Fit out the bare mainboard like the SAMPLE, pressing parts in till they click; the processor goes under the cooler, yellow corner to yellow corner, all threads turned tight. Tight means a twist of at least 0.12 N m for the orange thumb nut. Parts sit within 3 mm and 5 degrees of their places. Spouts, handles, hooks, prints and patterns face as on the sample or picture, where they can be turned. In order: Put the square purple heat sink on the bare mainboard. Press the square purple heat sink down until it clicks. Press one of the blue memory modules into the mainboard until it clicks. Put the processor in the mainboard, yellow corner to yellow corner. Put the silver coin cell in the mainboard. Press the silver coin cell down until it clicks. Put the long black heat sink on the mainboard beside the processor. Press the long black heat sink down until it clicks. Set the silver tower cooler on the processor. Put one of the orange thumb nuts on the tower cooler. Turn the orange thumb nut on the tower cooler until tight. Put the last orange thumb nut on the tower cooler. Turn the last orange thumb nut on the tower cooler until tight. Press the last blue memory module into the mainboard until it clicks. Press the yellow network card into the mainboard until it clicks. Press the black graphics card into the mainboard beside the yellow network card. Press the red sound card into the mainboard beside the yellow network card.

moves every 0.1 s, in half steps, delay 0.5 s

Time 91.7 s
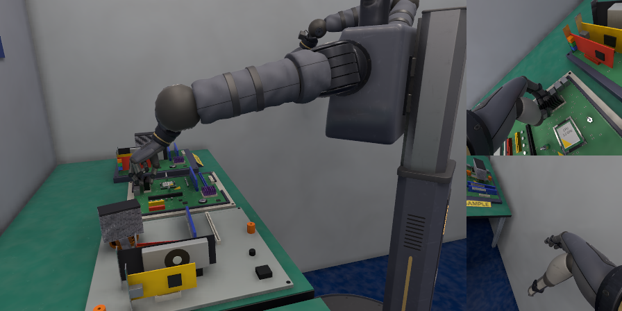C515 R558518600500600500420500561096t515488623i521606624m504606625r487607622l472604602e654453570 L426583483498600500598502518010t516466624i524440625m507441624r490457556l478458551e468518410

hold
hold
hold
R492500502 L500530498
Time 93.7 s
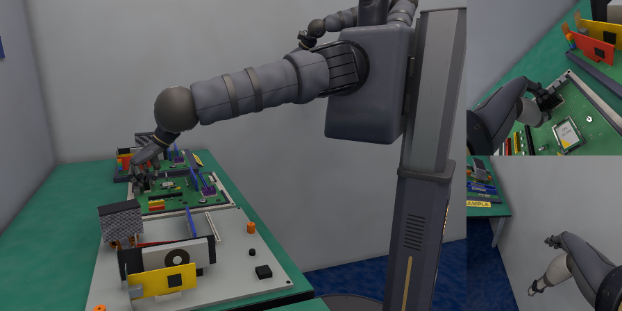C515 R557518601500600500420500561096t515488623i521606624m504606625r487607622l472604602e654453570 L426584483500600499598500517019t516471624i524436625m507437624r490457556l478458551e468518411

L497486510r500500502
hold
Lr500501501l500500501
hold
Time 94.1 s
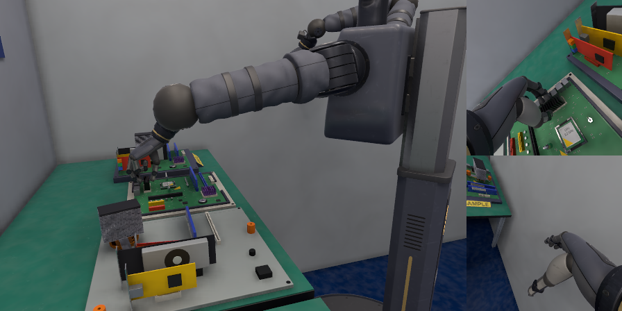C515 R557518601500600500420500561096t515488623i521606624m504606625r487607622l472604602e654453570 L426580484499600500598501517022t515472624i524435625m507435624r490459563l479460557e468517410

Lt500497500i499503500m500504500l501501501
Lt500496500i499504500m500505500
Lt500496500i500504500m500505500
Lt500497500i500504500m500505500
Lt500497500i500504500m500505500
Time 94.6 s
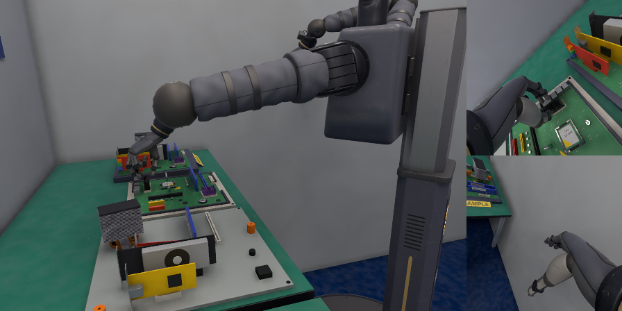C515 R557518601500600500420500561096t515488623i521606624m504606625r487607622l472604602e654453570 L426577486500600499598501517022t515472624i524435625m506434625r490459565l478460559e467516412

Lt500497500i500504500m500506499
Lt499496500i500504500m500506499
Lt499496500i500505500m500505500
Lt500496500i500505500m500504500
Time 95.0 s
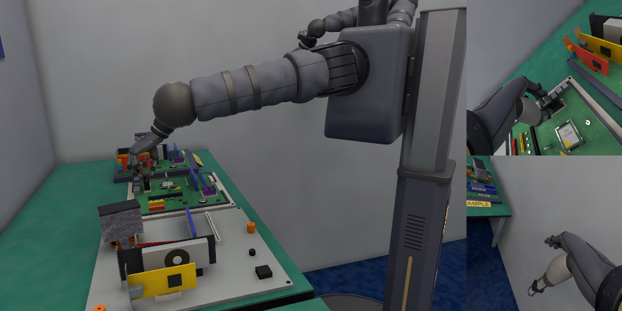C515 R557518601500600500420500561096t515488623i521606624m504606625r487607622l472604602e654453570 L426577486500600499598501517015t515468624i524439625m506439626r490460566l479461559e467516412

Lt500496500i500505500
Lt500496500
Lt500496500
Lt501491497i499505498m500505498l500500499
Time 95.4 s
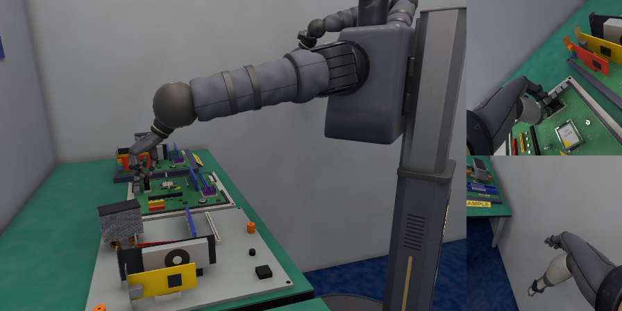C515 R557518601500600500420500561096t515488623i521606624m504606625r487607622l472604602e654453570 L426577486500600499598501517005t515465624i524443625m506446625r490460566l479461559e467516412

Lt503477490i497512495m499511494r500500498l500500498
Lt502484493i497509497m499508496r500500497l501500497
L500502500t501494498i498503499m500503499r500500497l501499497
L500506500t500499500i499501499m501500500r500500497
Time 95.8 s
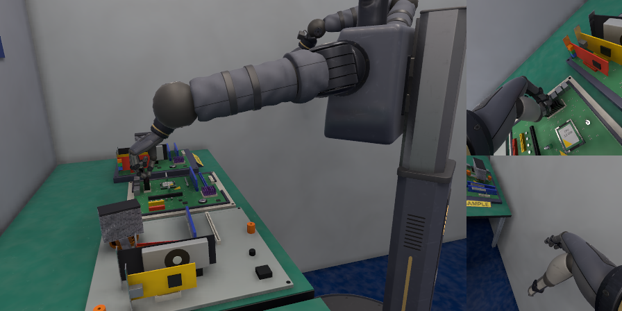C515 R557518601500600500420500561096t515488623i521606624m504606625r487607622l472604602e654453570 L426577485500600499598501517000t515460624i524449626m506449625r490460566l479461559e467516412

L500512500t500499499i500501499r500500497l500500498
L500514500i501499500r500499498l500499498
L500514500l500499499
L500518500t502481492i498505497m499507496r499499500l500500501
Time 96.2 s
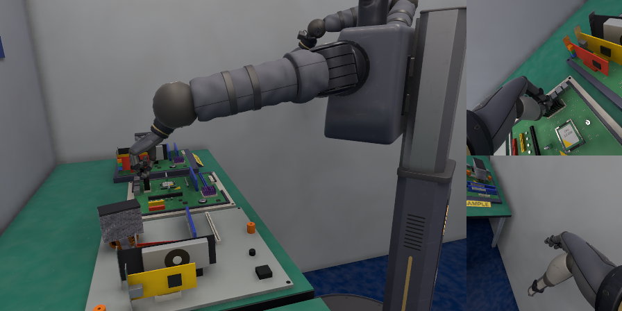C515 R557518601500600500420500561096t515488623i521606624m504606625r487607622l472604602e654453570 L426577485500600499598501517000t515456623i524451625m505451624r490460564l479461558e467516412

L500524500t505467483i496513493m498514492r499499500l500500501
L498530498500500498500t507459476i495517490m498518488r500499498l500499498
L498534496m498517489
Li496517490r500499497
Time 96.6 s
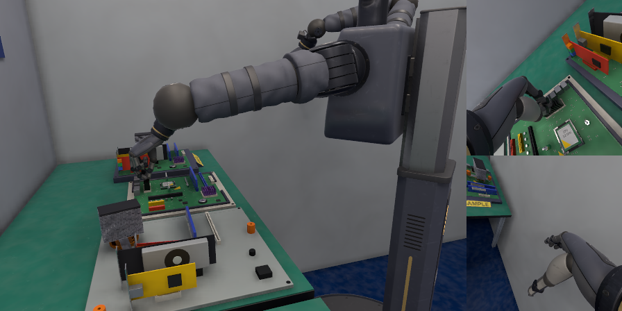C515 R558518601500600500420500561096t515488623i521606624m504606625r487607622l472604602e654453570 L426579486499600500598501517000t514460624i523453625m506451625r491460561l479460554e467517412

Ll500499498
Lt506468483i497513493m499513492r499499498
Lt506469484i496511494l500500499
L498536494t506468483i497512494
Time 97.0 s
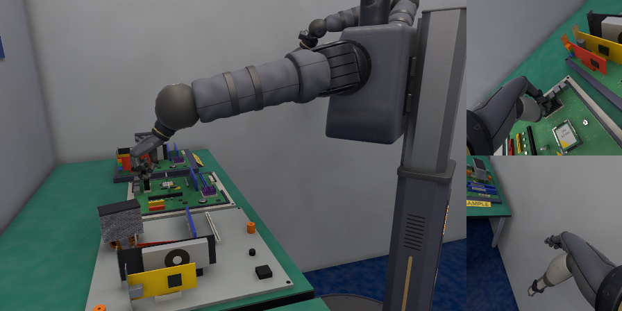C515 R558517600500600500420500561096t515488623i521606624m504606625r487607622l472604602e654453570 L426579486499600500598501517000t513458623i521454624m506452624r490459560l479459554e467517412

L496538494t507466481i496513493m499514491
L494542492t506468482i495511494
L495544488i497512493
L493548488t506470484i496510495m499512493
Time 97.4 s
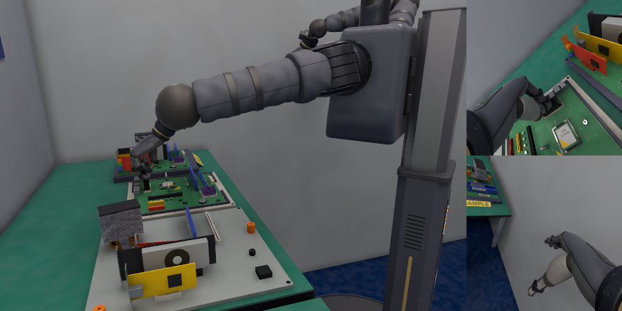C515 R558518600500600500420500561096t515488623i521606624m504606625r487607622l472604602e654453570 L426579486499600501598501517000t513457623i522454624m505452624r490458557l478458551e468517412

Lr500500501l501500501
Lt506469483i496510494m499513492
Lt505471485i495508496m499512493
Lt505470483i495509495m499513492
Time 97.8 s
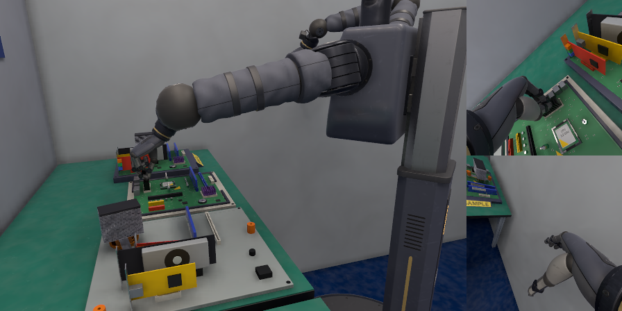C515 R559517600499600500420499561096t515488623i521606624m504606625r487607622l472604602e654453570 L426579486499600501599501517000t514456623i523455623m506453623r490458556l478458551e468518412

L491542487t506468483i496510495l500501500
L491520487t504483492i500499499m500502497r500500502l500501501e500494494
L491494489t501510500i501479503m500485501r500501504l501502503
L491470487t500532502i501464503m501466503r501503505l501502506
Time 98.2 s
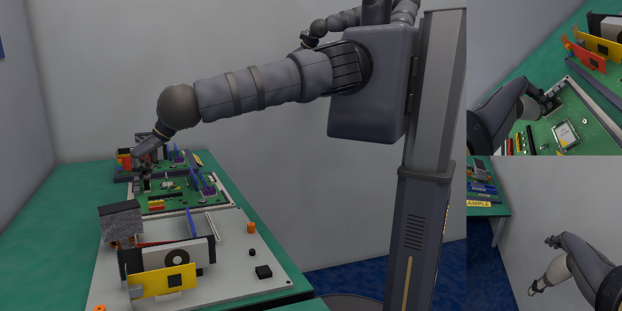C515 R559517600499600500420499561096t515488623i521606624m504606625r487607622l472604602e654453570 L426580486499600501599501517000t514456623i523456623m505453623r490458557l479458552e468518412

L499452484500504502500t500535503i501471502m500472502r500501506
L508450454500512502500t500525501i499481499m500479500l500500504
L512456429500524500500m500492499r500500502l500500502
L509468408500540500500r500500501
R498500498 L509478398500550498500r500500501
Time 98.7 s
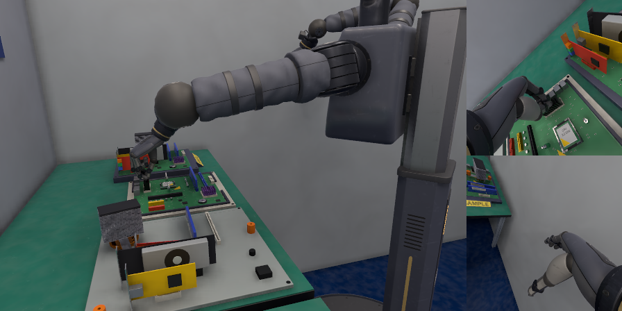C515 R558518601500600500420500561096t515488623i521606624m504606625r487607622l472604602e654453570 L425579485500600500598500517000t515454622i524449624m506448623r490458559l478460554e467516411

L512484394500554498500i500499500
L511484396500556500500
L513484397500556500500
L511484396500556498500
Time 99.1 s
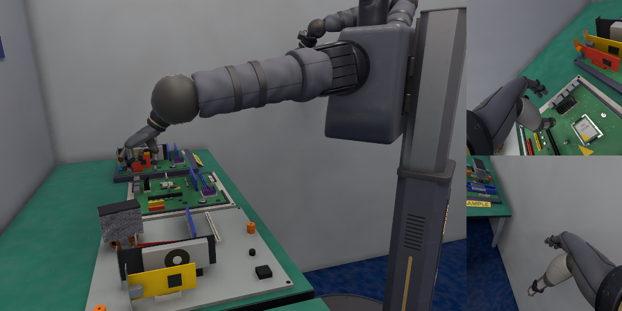C515 R558518601500600500420500561096t515488623i521606624m504606625r487607622l472604602e654453570 L426569476499600500600501508057t515489625i524418625m506417625r490460565l479461559e470511399

R498502500 L509486398500554498500
L509486402500550500500
L509486404500550500500e556490463
L509488406500552500500e546500472
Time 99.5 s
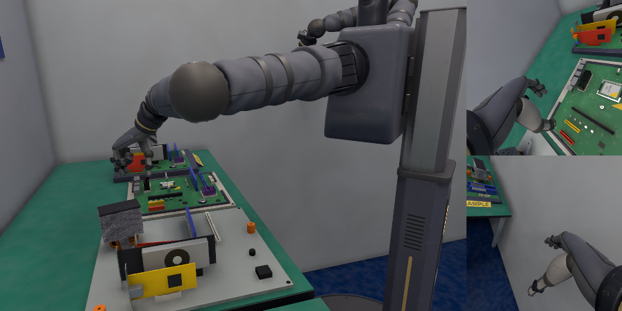C515 R557517600500600500420500561096t515488623i521606624m504606625r487607622l472604602e654453570 L428565453500600500595500468059t515490625i524416625m506416625r490460566l479461560e485505372

R500500500 L511488412500544500500e537504480
L510490416500532500500
L507502438500518500500
L504518468500508500500
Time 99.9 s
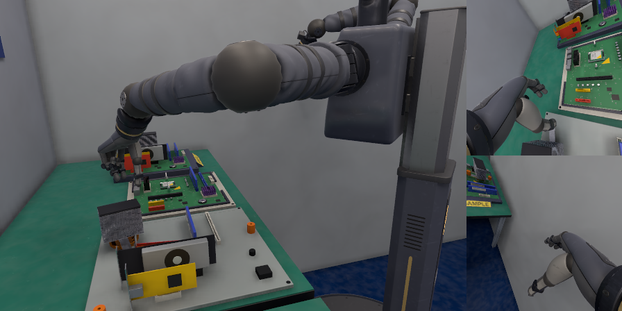C515 R557518600500600500420500561096t515488623i521606624m504606625r487607622l472604602e654453570 L431561430500600500574500433059t515490625i524416625m506416625r490460566l479461560e502500357

L501520488
hold
hold
hold
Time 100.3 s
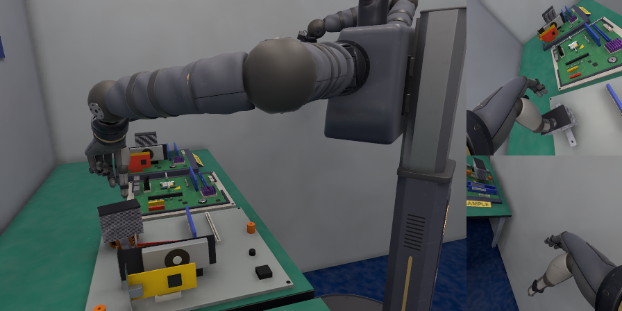C515 R557518600500600500420500561096t515488623i521606624m504606625r487607622l472604602e654453570 L433559410500600500550500413059t515490625i524416625m506416625r490460566l479461560e512500352

hold
hold
hold
L500514500
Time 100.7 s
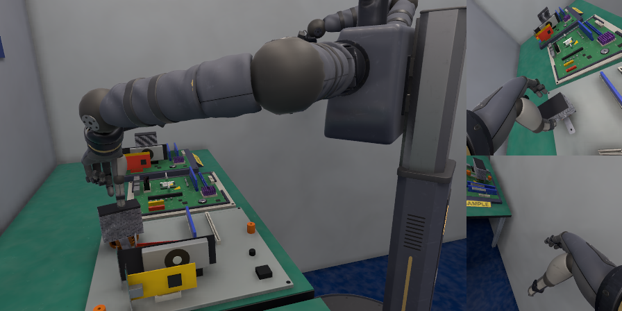C515 R557518601500600500420500561096t515488623i521606624m504606625r487607622l472604602e654453570 L433562406500600500547500412059t515490625i524416625m506416625r490460566l479461560e513500351

L500528500
L500534500
L500532500
L500528500
L500520500
hold
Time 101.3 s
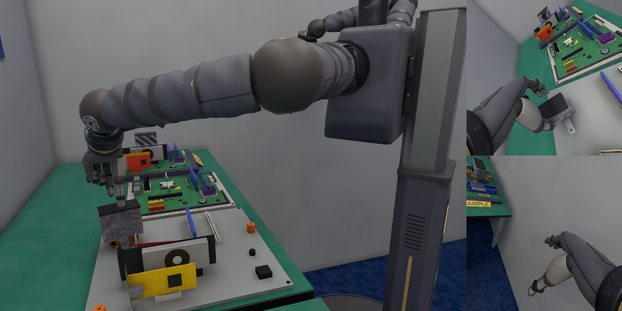C515 R557518601500600500420500561096t515488623i521606624m504606625r487607622l472604602e654453570 L433563406500600500547500412059t515490625i524416625m506416625r490460566l479461560e512500351

L500502500
hold
hold
Lt500495500i500505500m500505500
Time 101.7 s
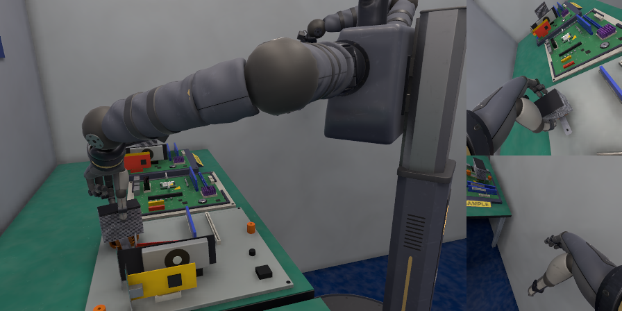C515 R557518600500600500420500561096t515488623i521606624m504606625r487607622l472604602e654453570 L433570406500600500547500412059t515490625i524416625m506416625r490460566l479461560e511500352

hold
Lt500495500i500505500m500505500
Lt500496500i500505500m500505500
Lt500496500i500505500m500505500
Lt500496500i500505500m500505500
Lt500496500i500505500m500505500
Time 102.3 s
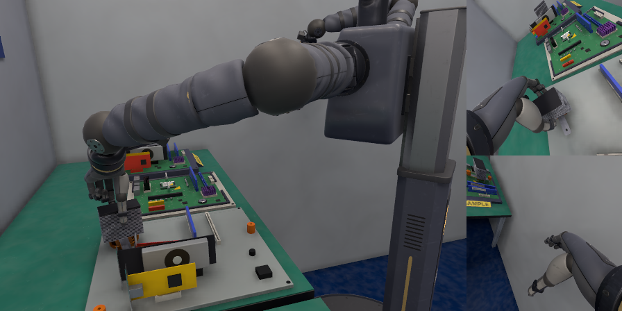C515 R557518600500600500420500561096t515488623i521606624m504606625r487607622l472604602e654453570 L433571406500600500547500412057t515489625i524417625m506417625r490460566l479461560e511500352

Lt500496500i499500500m500499500
Lt500489498i499505499m500504499r500500499l500500499
Lt501478495i499511498m500510497r500500497l501500497
Lt503469491i499516497m499516495
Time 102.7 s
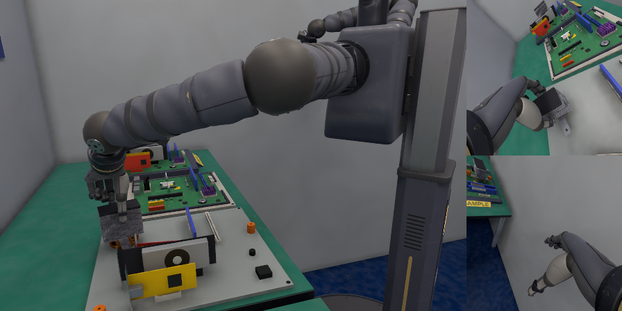C515 R557518600500600500420500561096t515488623i521606624m504606625r487607622l472604602e654453570 L433571406500600500547500412044t515483625i524424625m506424625r490460566l479461560e511500352

Li498516496r500500497l501499497
Lt503469490i498517496m499517495r500500497l501500497
Ll500500498
Lm500516495r500500497l500500498
hold
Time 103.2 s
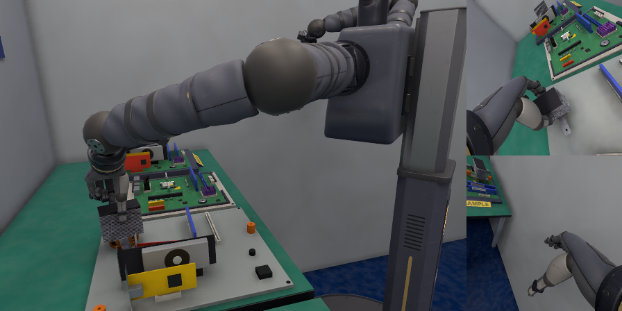C515 R557518600500600500420500561096t515488623i521606624m504606625r487607622l472604602e654453570 L433571406500600500547500412039t515480624i524426625m507426625r490460565l479461558e511500352

Lr500499497l500499498
hold
hold
L500498502r500499498l500499499
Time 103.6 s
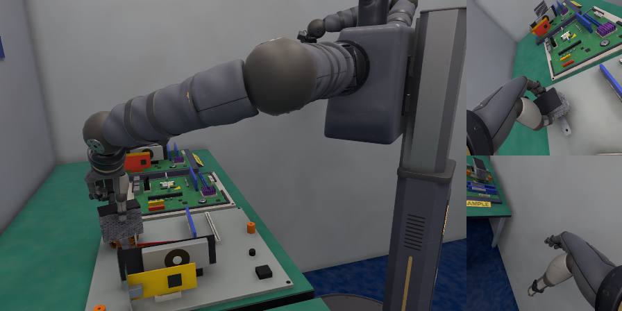C515 R557518600500600500420500561096t515488623i521606624m504606625r487607622l472604602e654453570 L433571406500600500547500412037t515480624i524427625m506427625r490460561l479461555e511500352

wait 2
Lr499498499l500499499
hold
Lt501476494i499512497m499512496r500499500
Lt500492499i500504499m500504499r500501500l500501500
Lt500501500i500499500m500499500l500501501
Lt500502500i500498500m500498500r500501500
Lt500503500i500497500m500497500
Lt500503500i500496500m500496500
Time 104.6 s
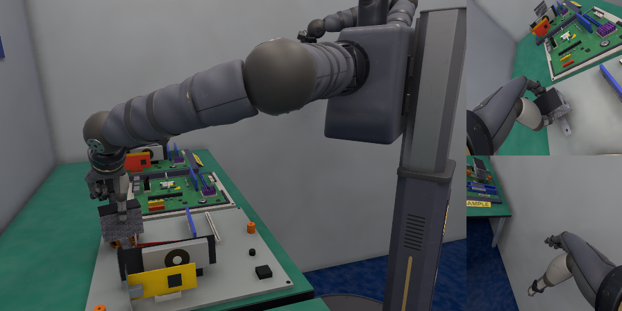C515 R557518600500600500420500561096t515488623i521606624m504606625r487607622l472604602e654453570 L433571406500600500547500412038t515480624i524427625m507427625r490457556l478458551e511500352

Lt500509500i500490500m500491500r500500503l501500501
Lt500507500i500492500r500501503l501502506
Lr500501507
Lt500501500l500501502
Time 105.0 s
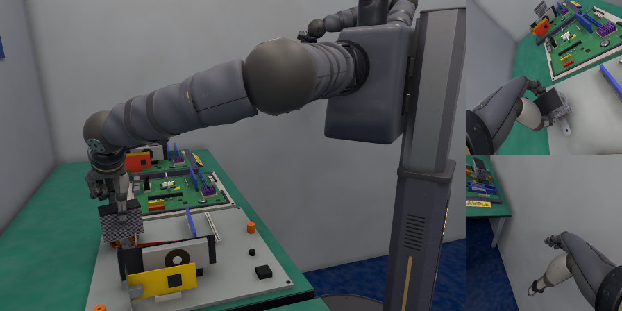C515 R557518601500600500420500561096t515488623i521606624m504606625r487607622l472604602e654453570 L433571406500600500547500412043t515483625i524425625m507425626r490458556l478459551e511500352

Ll501500502
Lr500500502
Lr500500502
Lr500500502l500500502
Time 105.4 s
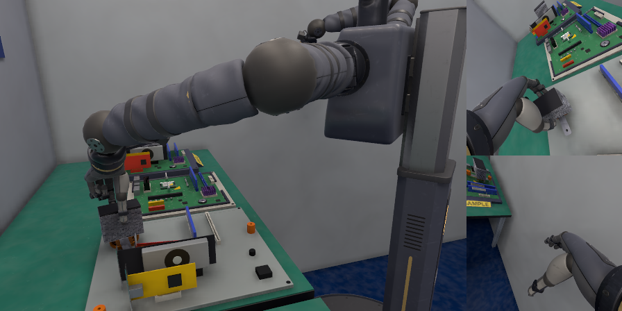C515 R557518600500600500420500561096t515488623i521606624m504606625r487607622l472604602e654453570 L433571406500600500547500412059t515490625i524416625m507417626r490459559l478461555e511500352

hold
L500498500
L500484500
L500466500
L502456500
L502458500
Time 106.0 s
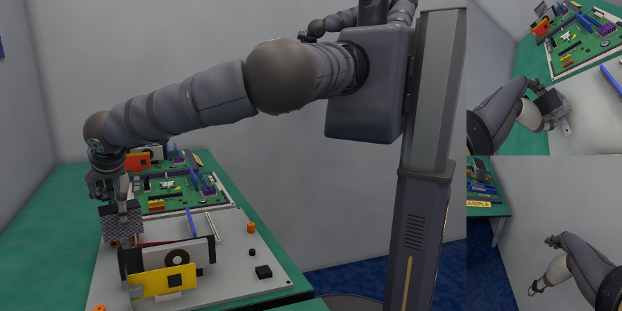C515 R557518600500600500420500561096t515488623i521606624m504606625r487607622l472604602e654453570 L433571406500600500547500412060t515491625i524416625m507416625r490459566l479461559e511500352

L500474500
hold
hold
hold
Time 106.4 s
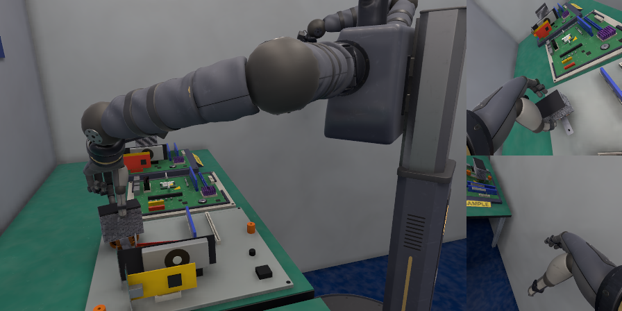C515 R557518600500600500420500561096t515488623i521606624m504606625r487607622l472604602e654453570 L433566406500600500547500412060t515491625i524416625m507416625r490459566l479461560e512500352

hold
hold
hold
hold
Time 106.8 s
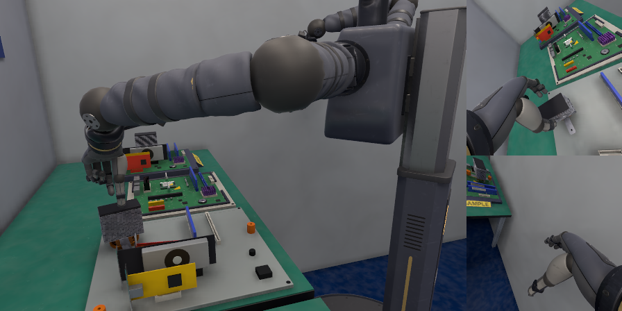C515 R557518600500600500420500561096t515488623i521606624m504606625r487607622l472604602e654453570 L433561406500600500547500412060t515491625i524416625m507416625r490459566l479461560e513500351

hold
L500514498
L500528498
L500534498
L500534498
L500526500
L500520500
L500510500
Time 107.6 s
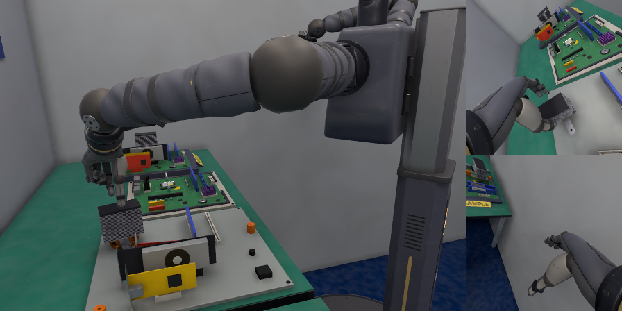C515 R557518600500600500420500561096t515488623i521606624m504606625r487607622l472604602e654453570 L433563406500600500547500412060t515491625i524416625m507416625r490459566l479461560e512500351

hold
hold
Lt500496500i500505500m500505500
hold
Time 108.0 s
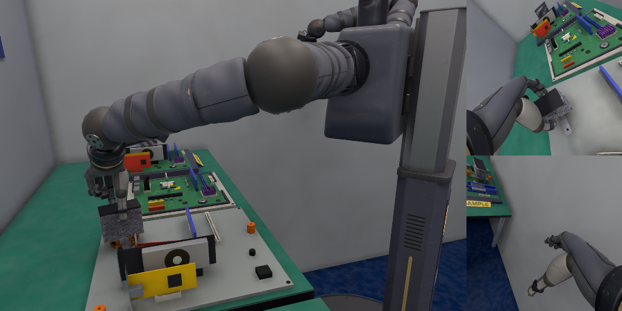C515 R557518600500600500420500561096t515488623i521606624m504606625r487607622l472604602e654453570 L433570406500600500547500412060t515491625i524416625m507416625r490459566l479461560e511500352

Lt500496500i500505500m500505500
Lt500496500i500505500m500505500
Lt500496500i500505500m500505500
Lt500496500i500505500m500505500
Lt500496500i500505500m500502500
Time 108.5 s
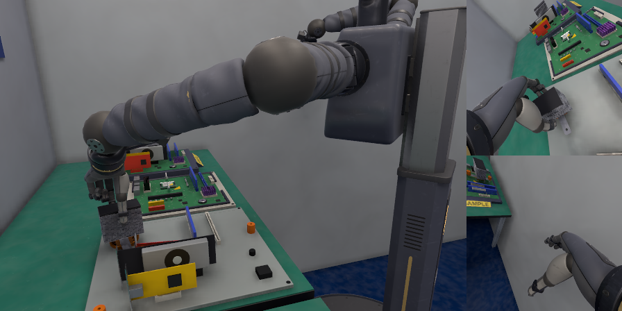C515 R557518600500600500420500561096t515488623i521606624m504606625r487607622l472604602e654453570 L433571406500600500547500412058t515490625i524417625m507417626r490459566l479461560e511500352

Lt500495500i500502500m500500499
Lt499500500m500501500
Lt500489498i499506499m499507498r500500499l500500499
Lt502478494i498513497m499513496r500500497l501500497
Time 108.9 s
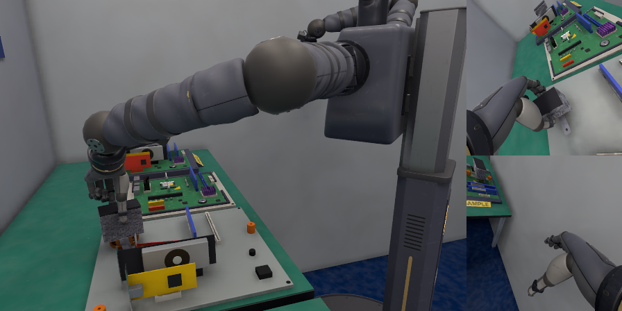C515 R557518600500600500420500561096t515488623i521606624m504606625r487607622l472604602e654453570 L433571406500600500547500412046t515485625i524424625m507424626r490459566l479461560e511500352

Lt503469491i498517496m499516495
Lr500500497l501499497
Lt503469491i498517496m500516495r500500497
Ll500500498
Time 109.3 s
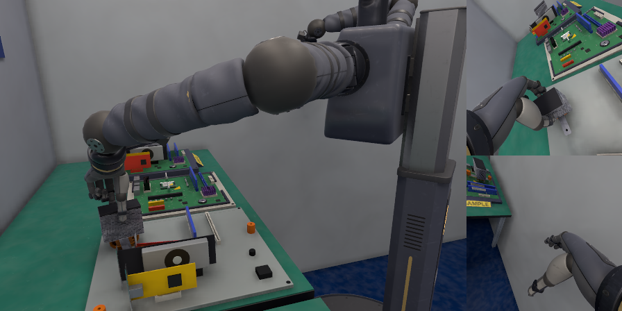C515 R557518601500600500420500561096t515488623i521606624m504606625r487607622l472604602e654453570 L433571406500600500547500412042t515482625i524426626m507425625r490459566l479461560e511500352

Lr500500497l500500498
hold
L500488500r500499497l500499498
L500468500
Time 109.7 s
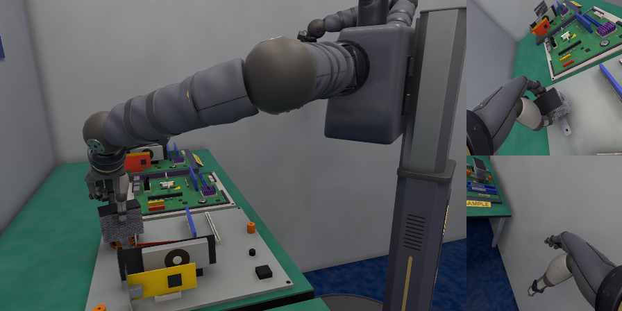C515 R557518600500600500420500561096t515488623i521606624m504606625r487607622l472604602e654453570 L433571406500600500547500412038t515480624i524427625m506427625r490459563l479461556e511500352

L501454522496502498500
L505452560492502496500t502469490r499499498l500499498
L507462595486504493500
L508474615479508489500
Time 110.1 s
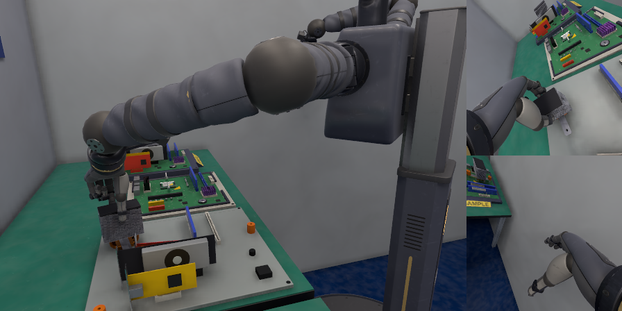C515 R557518600500600500420500561096t515488623i521606624m504606625r487607622l472604602e654453570 L433571406500600500547500412038t515480624i523428625m506428625r490459559l479460554e511500352

L508482621477510489500
L508486619480510491500
L510486617486510495500
L512484617494510500500e434508567
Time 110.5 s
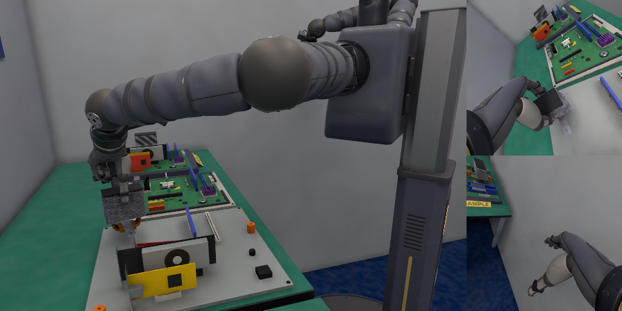C515 R557518600500600500420500561096t515488623i521606624m504606625r487607622l472604602e654453570 L434562414502600496546495411038t515480624i523428625m506428625r490458557l478459551e509500353

L514482615504510502500e447502559
L514484613514510505500e457502556
L512486613520510507500e465508550
L512488611526508507500e472510545
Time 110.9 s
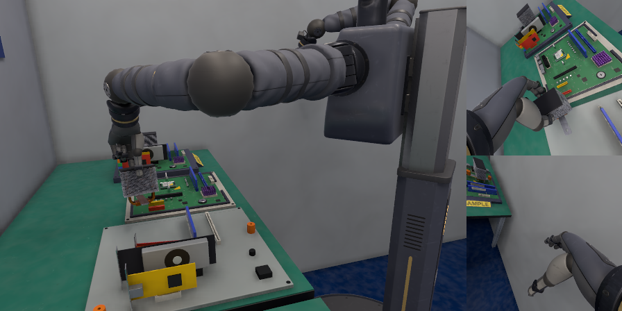C515 R557518601500600500420500561096t515488623i521606624m504606625r487607622l472604602e654452570 L436559440509597479538478410037t515480624i523428625m506428625r490458556l478459551e492503365

L513498603526508507500e476510541
L511512591520506505500e476514547
L507524566512502503500e482514537
L502532530e491508520
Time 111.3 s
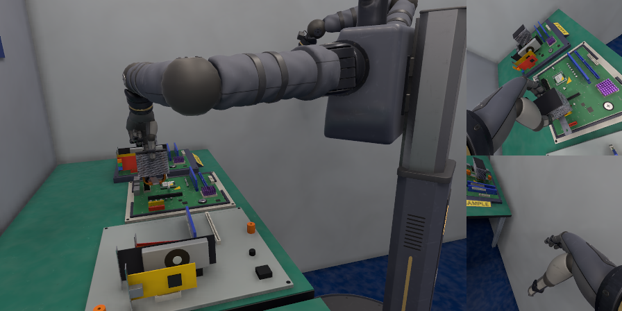C515 R557518601500600500420500561096t515488623i521606624m504606625r487607622l472604602e654452570 L438556466505598483531483407037t515480624i523428625m506428625r490458556l478459551e480504379

L500526504e500510502
L500510496e502506496
hold
hold
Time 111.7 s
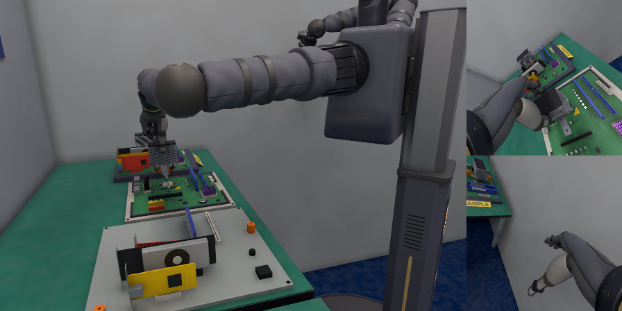C515 R557518601500600500420500561096t515488623i521606624m504606625r487607622l472604602e654453570 L441557488501600499526499404037t515480624i523428625m506428625r490458556l478459551e474507389

hold
hold
hold
hold
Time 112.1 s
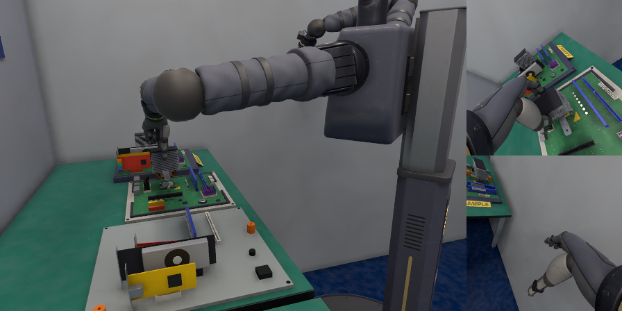C515 R557518600500600500420500561096t515488623i521606624m504606625r487607622l472604602e654452570 L441562490500600500527500404038t515480624i523428625m506428625r490458556l478459551e473509392

hold
hold
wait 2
L504506500500502502500
L504514500
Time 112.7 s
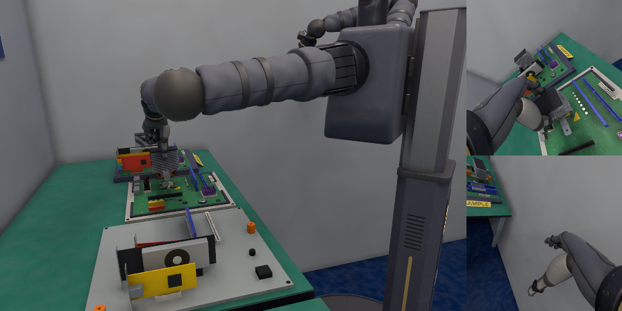C515 R557518601500600500420500561096t515488623i521606624m504606625r487607622l472604602e654453570 L441562490500600500527500404037t515480624i523428625m506428625r490458556l478459551e473509392

L504518500
L502516502
L500516500
L500514500
L502506500
L502500500
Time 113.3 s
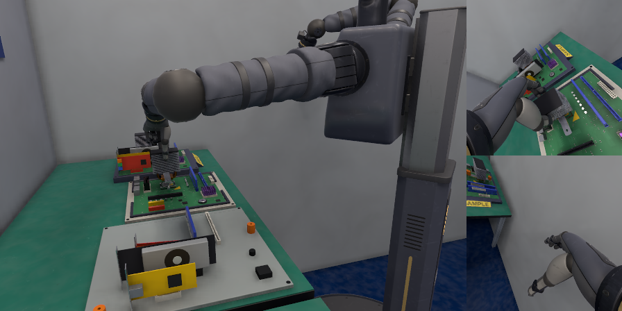C515 R557518601500600500420500561096t515488623i521606624m504606625r487607622l472604602e654453570 L441564490499600500526500403038t515480624i523428625m506428625r490458556l478459551e473509392

hold
hold
L500500500t501484497i500508498m500508498
Lt500501500i500501500m500501500
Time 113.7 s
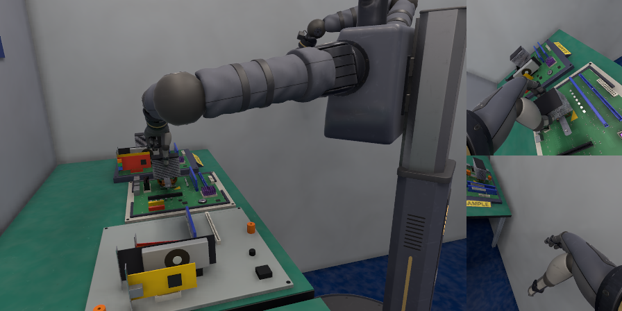C515 R557518601500600500420500561096t515488623i521606624m504606625r487607622l472604602e654453570 L441568490499600500526500403037t515480624i523428625m506428625r490458556l478459551e473511392

Lt500501500i500498500m500499500
Lt500502500i499497500m500497500
Lt500502500i500496500m500496500
Lt500507500i500493500m500492500r500501502l500501501
Lt500505500m500494500r501503503l501502505
Lt500503500i500497500m500497500r500501506l501502505
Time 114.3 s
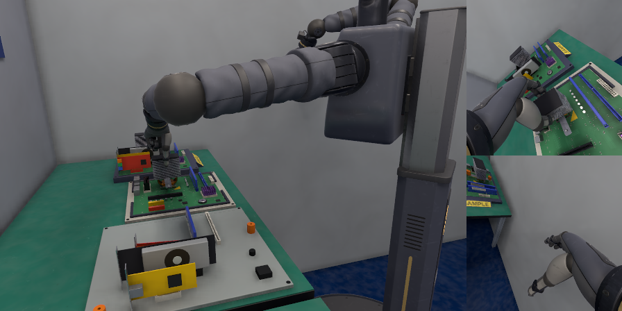C515 R557518601500600500420500561096t515488623i521606624m504606625r487607622l472604602e654452570 L441568490499600500526500403039t515482624i524427625m506427625r490458556l478459551e473511392

L500496500t500499500r500500504l501502504
L500480500t500499500r500500503l500500504
L500464500r500500502
L500456500r500500502l500500502
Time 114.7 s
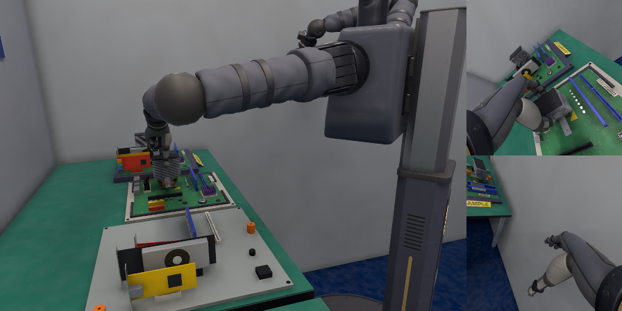C515 R557518600500600500420500561096t515488623i521606624m504606625r487607622l472604602e654453570 L441568490499600500526500403048t515486624i523422625m506422626r490458556l478459551e473511392

L500456498r500500502l500500501
L500472500r500500502
L502492500r500500502
hold
